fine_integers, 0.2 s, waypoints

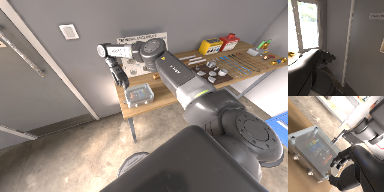R 504 -174 110, -1 -2 -100, -100 -8 1, 17, tips 15 29 124, 24 62 126, 6 61 125, -10 43 56, -22 42 51. L 295 445 448, 74 -9 -66, -40 -86 -33, 96, tips 15 12 123, 21 -106 124, 4 -106 125, -13 -107 122, -28 -104 102. Base. Head -32 50. Camera 60 -39 553, 53 -34 -78, -54 -84 1
50433,-17432,10979,22891,-21149,88,1698,1484,2928,12442,2443,6177,12579,574,6076,12516,-1035,4287,5590,-2189,4169,5101,29474,44467,44791,-26339,7790,-12186,9600,1501,1196,12309,2111,-10564,12424,399,-10617,12530,-1256,-10691,12154,-2816,-10436,10223,0,0,0,-5646,8811

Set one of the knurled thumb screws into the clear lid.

50477,-17419,9609,23003,-21258,50,211,1678,4431,12039,2252,5187,12273,566,5567,12302,-1011,4236,5614,-2128,4097,5121,29496,44486,44787,-26330,7787,-12199,9600,1500,1195,12309,2111,-10563,12425,399,-10616,12531,-1257,-10691,12154,-2816,-10435,10223,8,-17,0,-5638,8809
